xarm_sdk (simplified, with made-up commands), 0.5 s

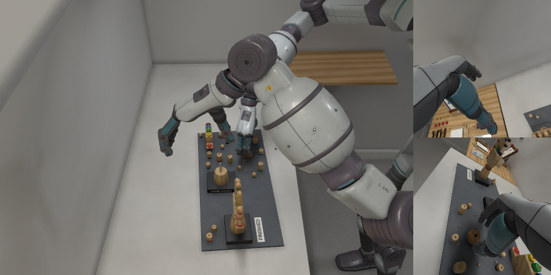R 587 -246 68, 2 1 -100, 50 86 2, 52, tips 21 21 153, 34 94 155, 9 94 155. L 803 203 572, 0 0 -100, -100 0 0, 119, tips 22 14 152, 30 -130 154, 6 -130 154. Base. Camera 842 861 1215, -6 -72 -69, -99 14 -5
right.set_servo_cartesian([586.6, -245.6, 68.5, 179.1, 0.7, 149.8])
right.set_gripper_position(374)
right.move_thumb(21.3, 21.5, 153.2)
right.move_index(33.8, 94.5, 154.8)
right.move_middle(9.0, 93.9, 154.5)
left.set_servo_cartesian([803.3, 203.4, 571.8, -179.8, 0.2, -90.1])
left.set_gripper_position(850)
left.move_thumb(21.6, 13.6, 151.9)
left.move_index(29.9, -129.6, 153.6)
left.move_middle(5.8, -130.1, 154.5)
base.move(0.0, 0.0, 0.0)

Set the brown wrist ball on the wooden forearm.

right.set_servo_cartesian([585.3, -245.2, 61.8, 179.3, 0.6, 149.8])
right.set_gripper_position(364)
right.move_thumb(21.4, 22.9, 153.2)
right.move_index(33.8, 93.1, 154.8)
right.move_middle(9.1, 92.4, 154.5)
left.set_servo_cartesian([804.4, 204.5, 570.6, -179.9, 0.2, -90.1])
base.move(-0.1, 0.0, 0.0)
